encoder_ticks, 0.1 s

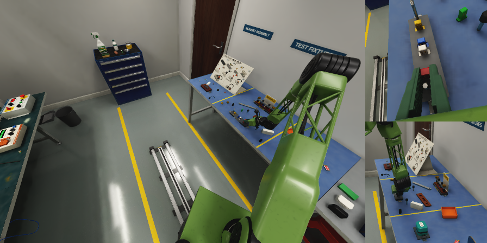R joints 6 62 107 -71 -42 -165, 925 62 35, 42 60 -68, 82 -58 0, 14. Torso joints 816. Base. Camera 9 230 892, 58 29 -76, 45 -89 0
2117,2750,3262,1235,1568,170,14,816,0,0,2048

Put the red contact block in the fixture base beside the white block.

2118,2752,3262,1236,1567,169,0,816,0,0,2048
